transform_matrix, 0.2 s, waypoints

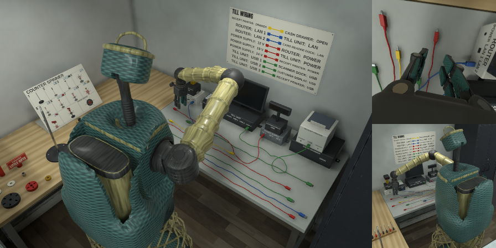R 740 266 80, 2 7 -100, 96 -28 0, 38. Base. Camera -584 -715 1314, 62 44 -65, 56 -83 -3
matrix: 0.282 0.959 0.017 0.740 0.956 -0.283 0.075 0.266 0.076 -0.005 -0.997 0.080; gripper: 0.038
base: 0.000 0.000 0.000

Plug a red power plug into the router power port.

matrix: 0.197 0.980 0.017 0.740 0.977 -0.198 0.081 0.286 0.082 0.001 -0.997 0.062; gripper: 0.040
